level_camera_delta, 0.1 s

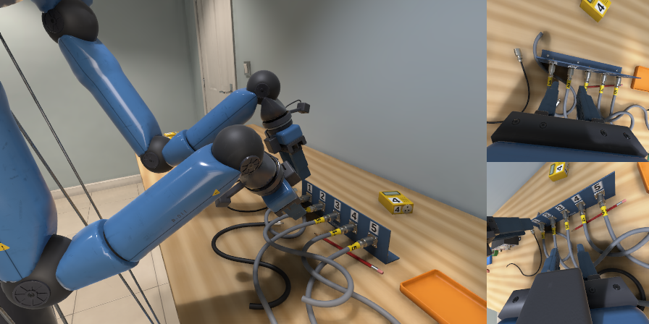R 83 286 526, 44 71 55, 36 42 -83, 36. L 122 275 670, 36 93 2, 39 -14 -91, 36. Base. Camera 1262, -2 34 94, 100 5 0

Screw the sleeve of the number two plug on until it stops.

done
